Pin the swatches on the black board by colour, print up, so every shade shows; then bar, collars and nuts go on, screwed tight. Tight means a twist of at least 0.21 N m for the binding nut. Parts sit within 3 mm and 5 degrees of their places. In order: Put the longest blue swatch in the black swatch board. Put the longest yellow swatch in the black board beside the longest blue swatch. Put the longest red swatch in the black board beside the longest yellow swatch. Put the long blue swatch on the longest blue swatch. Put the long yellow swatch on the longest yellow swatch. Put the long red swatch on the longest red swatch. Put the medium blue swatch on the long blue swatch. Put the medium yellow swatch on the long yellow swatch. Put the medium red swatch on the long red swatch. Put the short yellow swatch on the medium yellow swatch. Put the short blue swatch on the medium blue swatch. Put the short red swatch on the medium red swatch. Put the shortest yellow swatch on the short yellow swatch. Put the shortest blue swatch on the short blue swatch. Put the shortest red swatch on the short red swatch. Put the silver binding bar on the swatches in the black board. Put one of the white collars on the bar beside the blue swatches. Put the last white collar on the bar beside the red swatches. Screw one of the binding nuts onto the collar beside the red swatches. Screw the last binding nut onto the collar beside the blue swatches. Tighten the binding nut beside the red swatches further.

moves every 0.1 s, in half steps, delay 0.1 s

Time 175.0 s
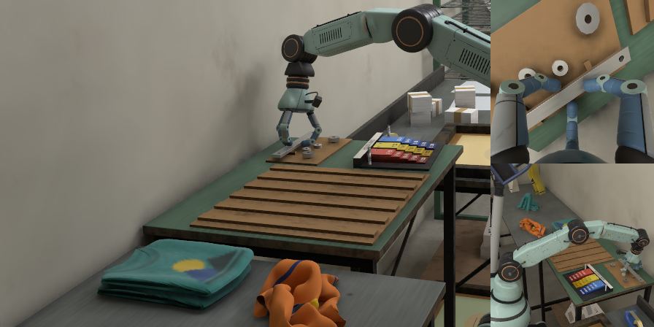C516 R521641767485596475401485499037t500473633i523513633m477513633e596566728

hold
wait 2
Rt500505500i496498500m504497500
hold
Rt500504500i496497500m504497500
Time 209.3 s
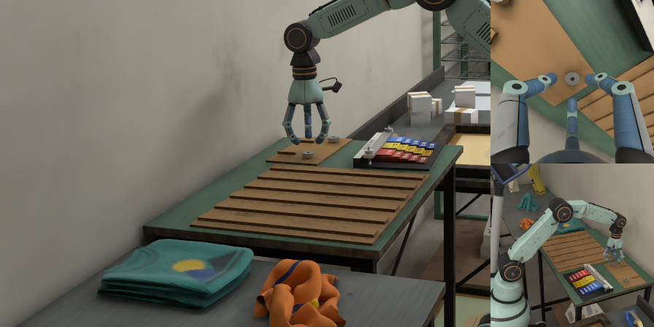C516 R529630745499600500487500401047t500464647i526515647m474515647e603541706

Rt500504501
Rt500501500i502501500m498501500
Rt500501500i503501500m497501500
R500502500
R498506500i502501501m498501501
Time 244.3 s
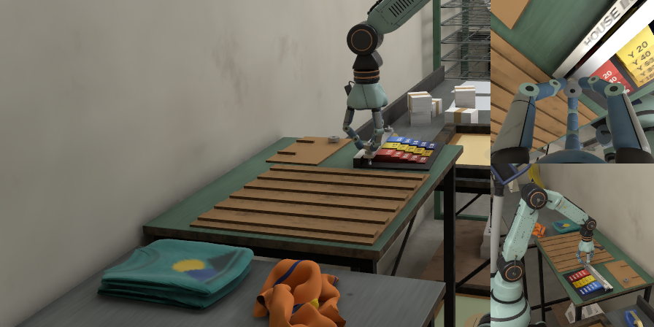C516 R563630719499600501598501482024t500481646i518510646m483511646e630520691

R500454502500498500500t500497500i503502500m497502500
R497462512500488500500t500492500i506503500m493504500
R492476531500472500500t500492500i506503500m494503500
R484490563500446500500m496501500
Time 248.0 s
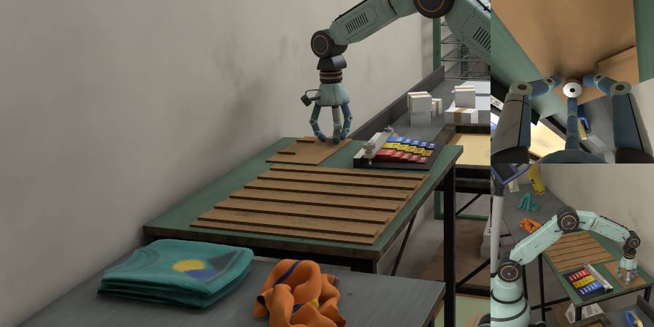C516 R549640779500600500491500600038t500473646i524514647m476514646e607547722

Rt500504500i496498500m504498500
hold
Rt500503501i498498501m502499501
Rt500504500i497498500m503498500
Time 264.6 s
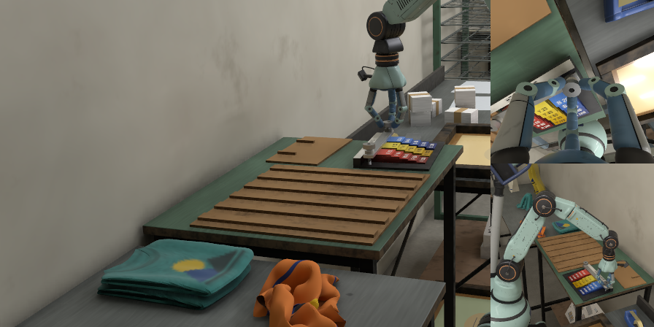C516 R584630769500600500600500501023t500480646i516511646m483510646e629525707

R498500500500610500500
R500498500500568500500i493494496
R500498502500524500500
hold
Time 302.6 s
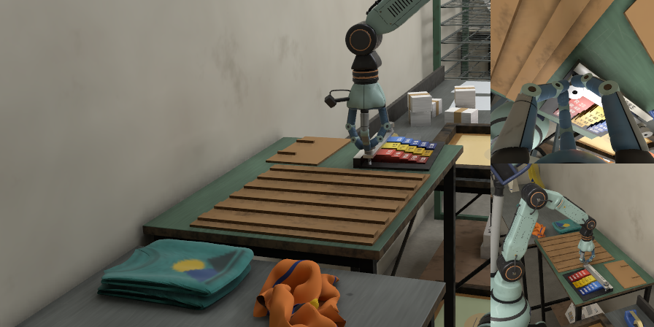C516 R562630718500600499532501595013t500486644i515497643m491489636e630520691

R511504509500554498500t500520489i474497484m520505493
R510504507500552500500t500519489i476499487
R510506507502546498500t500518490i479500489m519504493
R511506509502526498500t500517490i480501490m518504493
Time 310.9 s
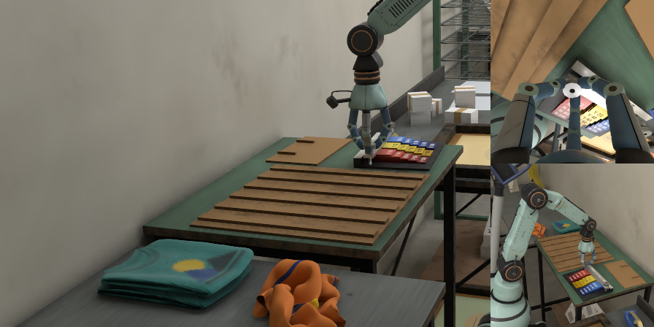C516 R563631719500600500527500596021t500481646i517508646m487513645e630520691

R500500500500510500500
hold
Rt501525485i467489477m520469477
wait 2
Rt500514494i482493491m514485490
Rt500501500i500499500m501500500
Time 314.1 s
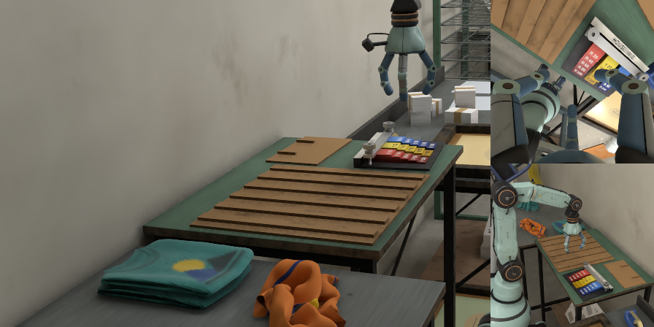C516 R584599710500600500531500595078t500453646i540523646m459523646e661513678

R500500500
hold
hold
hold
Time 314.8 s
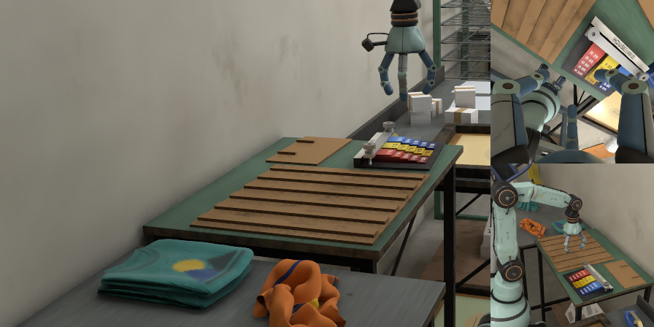C516 R584598710500600500531500595078t500453646i540523646m459523646e661513678

done
